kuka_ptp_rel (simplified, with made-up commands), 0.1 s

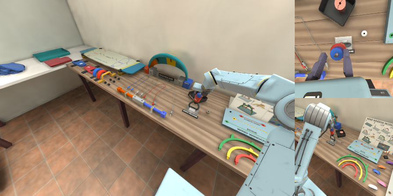R joints 3 39 45 86 -65 58 -145, 645 235 1005, 41 5 -91, 12 -99 0, 45. Torso joints 467. Base. Camera 6 234 1459, 58 44 -69, 60 -80 0

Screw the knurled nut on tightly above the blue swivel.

PTP_REL {A1 0.37, A2 -0.25, A3 0.38, A4 -2.06, A5 1.26, A6 2.97, A7 -2.80}
